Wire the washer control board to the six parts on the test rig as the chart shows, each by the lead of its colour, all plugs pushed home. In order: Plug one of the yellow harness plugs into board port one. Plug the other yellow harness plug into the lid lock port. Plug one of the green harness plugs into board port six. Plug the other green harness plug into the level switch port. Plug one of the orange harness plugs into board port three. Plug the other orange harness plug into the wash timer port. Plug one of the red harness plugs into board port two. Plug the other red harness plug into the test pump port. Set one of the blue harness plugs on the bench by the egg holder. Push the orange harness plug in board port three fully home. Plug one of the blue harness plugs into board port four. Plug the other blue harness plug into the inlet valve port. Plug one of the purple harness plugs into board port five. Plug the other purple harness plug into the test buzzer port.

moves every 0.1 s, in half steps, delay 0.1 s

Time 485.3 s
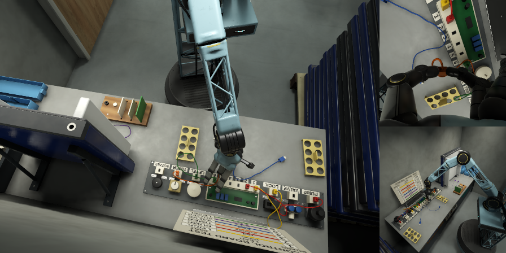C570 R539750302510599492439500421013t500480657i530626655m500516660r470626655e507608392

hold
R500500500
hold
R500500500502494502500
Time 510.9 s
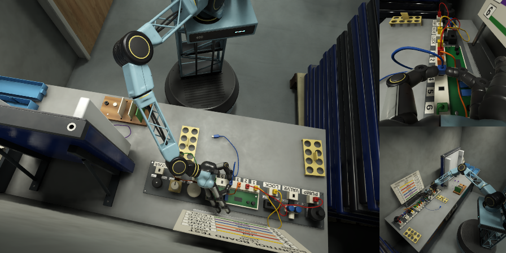C570 R542767283585549480477500403013t500479657i530619661m500515660r470625656e447668384

R500512500
R500514500
R500500500
hold
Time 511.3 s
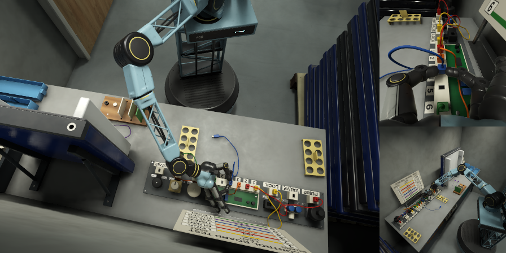C570 R542769283584550479476500403013t500479657i530619661m500515660r470625656e447669384

hold
hold
R500498500
hold
hold
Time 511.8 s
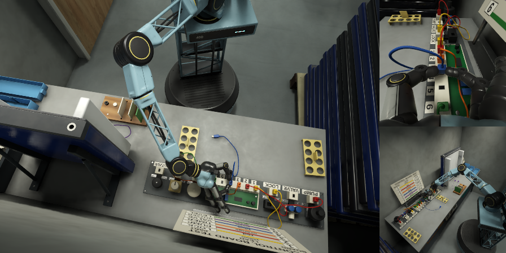C570 R542768283584550479476500403013t500479657i530619661m500515660r470625656e447668384

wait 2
R500504500
R500510500
R500514500
R500512500
R500510500
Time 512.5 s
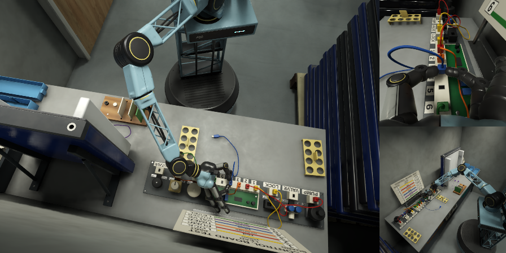C570 R542769283584550479476500403013t500479657i530619661m500515660r470625656e447669384

hold
hold
R500500500
hold
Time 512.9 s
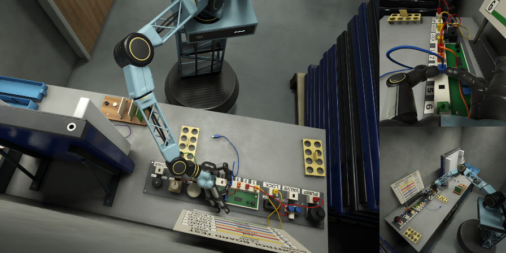C570 R541770283584550479476500403013t500479657i530619661m500515660r470625656e447670384

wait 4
R500502500
R502508500
R502512500
R502516500
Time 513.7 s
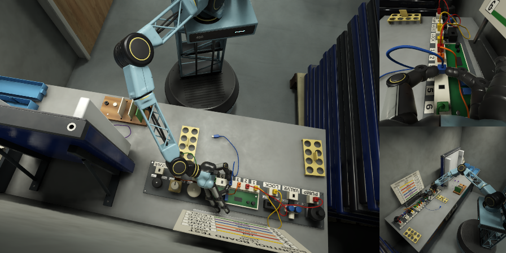C570 R542770283584550479476500403013t500479657i530619661m500515660r470625656e447670384

R504520500
R504524500
R504526500
R504522498
